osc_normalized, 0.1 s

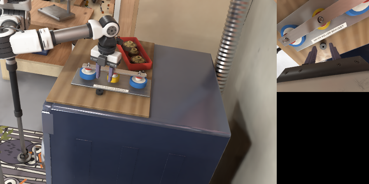R 674 -214 85, 0 0 -100, 97 -26 0, 42. Base. Camera 784 -1221 773, 3 81 -59, 99 7 15

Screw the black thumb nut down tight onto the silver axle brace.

[-0.018, -0.038, -0.056, 0.003, 0.000, 0.195, 0.24, 0.000, 0.000, 0.000]
